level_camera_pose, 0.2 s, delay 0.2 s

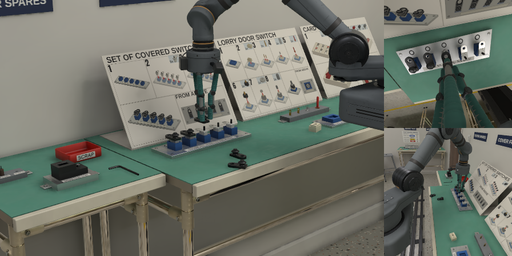R 27 510 1858, 0 100 0, 34 0 94, 21. Base. Camera 601, -1 28 96, 100 2 0
R507627714500600500534500594021 B500500500

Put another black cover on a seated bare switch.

R507629714500600500534500594000
